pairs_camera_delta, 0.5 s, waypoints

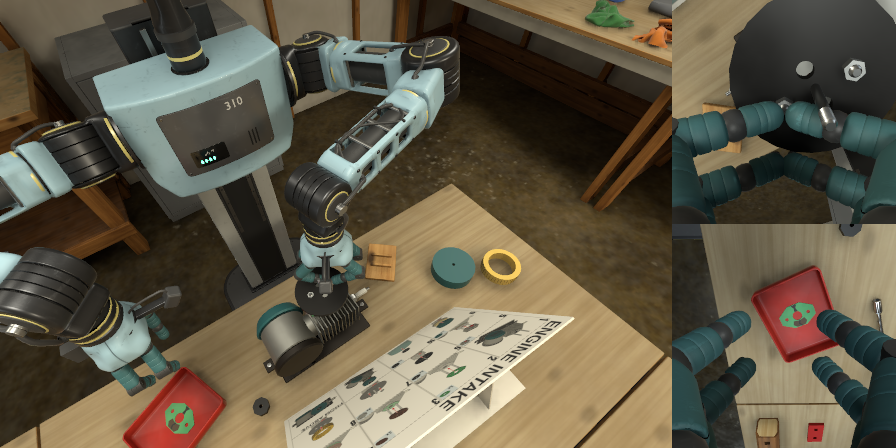R -275 200 510, 7 60 79, 54 64 -54, 41, tips 18 -29 131, 19 29 131, -19 28 131, -19 -29 131. L -9 94 616, 7 60 79, -100 5 5, 0, tips 19 8 109, 19 -8 109, -19 -6 109, -19 6 109. Base. Camera 723, -7 -60 -79

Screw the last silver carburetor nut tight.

R: position x=+0 y=+0 z=+0 rotation rx=+0.0 ry=-0.1 rz=+0.0 grip=+1 thumb thumb_x=+0 thumb_y=+0 thumb_z=+0 index index_x=+0 index_y=+0 index_z=+0 middle middle_x=+0 middle_y=+0 middle_z=+0 ring ring_x=+0 ring_y=+0 ring_z=+0 | L: position x=+18 y=+9 z=-8 rotation rx=+4.9 ry=+41.9 rz=+55.1 grip=-1 thumb thumb_x=+0 thumb_y=-17 thumb_z=-16 index index_x=+0 index_y=+24 index_z=-26 middle middle_x=+0 middle_y=+20 middle_z=-23 ring ring_x=+0 ring_y=-22 ring_z=-24 | base forward=+0 left=+0 turn_left=+0.0
